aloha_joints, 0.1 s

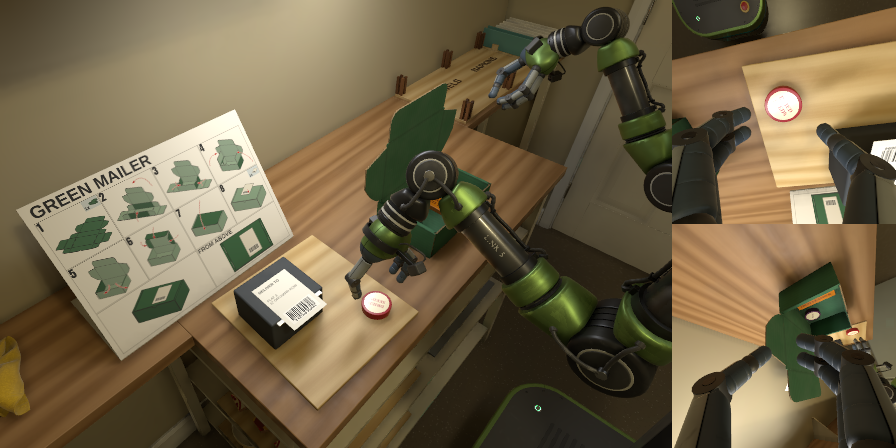R joints 18 7 127 21 -82 -144, 558 -240 228, 34 57 -74, -86 52 0, 27, tips 0 -23 145, 12 22 146, -12 21 146. L joints 0 2 116 -38 -99 -117, 487 285 87, 7 -2 -100, 27 96 0, 72, tips 0 45 146, 12 -44 147, -12 -44 147. Torso joints 662. Base. Camera 191 731 720, 49 -55 -68, -74 -67 1
[0.002, 0.036, 2.029, -0.659, -1.730, -2.043, 0.57, 0.000, 0.045, 0.146, 0.012, -0.044, 0.147, -0.012, -0.044, 0.147, 0.314, 0.118, 2.215, 0.365, -1.426, -2.512, 0.21, 0.000, -0.023, 0.145, 0.012, 0.022, 0.146, -0.012, 0.021, 0.146, 0.662, 0.000, 0.000, 0.000]

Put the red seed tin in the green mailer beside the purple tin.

[0.004, 0.000, 1.974, -0.650, -1.658, -1.989, 0.58, 0.000, 0.045, 0.146, 0.012, -0.045, 0.147, -0.012, -0.045, 0.147, 0.315, 0.118, 2.215, 0.366, -1.426, -2.513, 0.21, 0.000, -0.023, 0.145, 0.012, 0.022, 0.146, -0.012, 0.021, 0.146, 0.662, 0.000, 0.000, 0.000]
